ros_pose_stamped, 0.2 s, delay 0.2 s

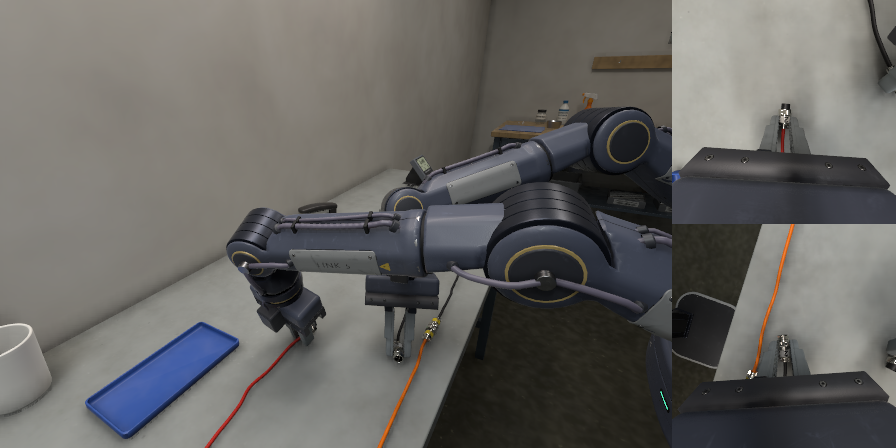R 538 197 865, -13 28 -95, 91 42 0, 17. L 690 252 866, 3 -35 -94, -99 14 -9, 14. Camera 380 627 1275, 49 -78 -40, -85 -53 -2
right_pose: {position: {x: 0.5376, y: 0.1968, z: 0.8645}, orientation: {x: -0.534, y: -0.831, z: -0.085, w: 0.131}}
right_gripper: {position: 0.0169}
left_pose: {position: {x: 0.6898, y: 0.2523, z: 0.8658}, orientation: {x: 0.639, y: -0.748, z: 0.146, w: 0.103}}
left_gripper: {position: 0.0145}

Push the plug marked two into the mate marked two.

right_pose: {position: {x: 0.5378, y: 0.1963, z: 0.8857}, orientation: {x: -0.534, y: -0.831, z: -0.085, w: 0.130}}
right_gripper: {position: 0.0000}
left_pose: {position: {x: 0.6843, y: 0.2524, z: 0.8947}, orientation: {x: 0.645, y: -0.741, z: 0.152, w: 0.105}}
left_gripper: {position: 0.0000}
